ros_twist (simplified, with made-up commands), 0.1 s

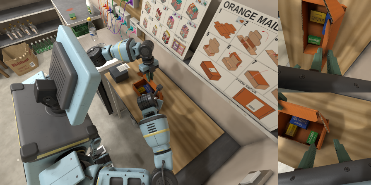R 557 -128 1029, 51 26 -82, 51 -86 4, 44. L 622 11 1052, 0 -24 -97, 100 -1 0, 13. Base. Camera 262 -414 1713, 30 47 -83, 83 -55 -1

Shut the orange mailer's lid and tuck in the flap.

right_twist: {linear: {x: 0.030, y: -0.059, z: 0.029}, angular: {x: -0.03, y: 0.07, z: 0.51}}
right_gripper: {position: 0.044}
left_twist: {linear: {x: 0.008, y: 0.000, z: 0.003}, angular: {x: 0.00, y: 0.00, z: 0.00}}
left_gripper: {position: 0.012}
cmd_vel: {linear: {x: 0.000, y: 0.000}, angular: {z: 0.00}}
